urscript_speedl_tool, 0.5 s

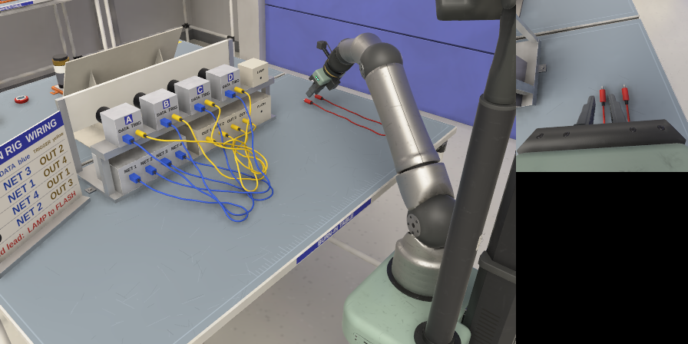R 171 702 1579, -41 79 46, 75 0 66, 25. Base. Camera 752, -1 54 84, 100 2 0

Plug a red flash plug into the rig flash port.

speedl(in_tool([-0.012, 0.000, 0.070, -0.01, -0.01, 0.02]), a=5)
rq_move(198)
set_base([0.000, 0.000, 0.000])
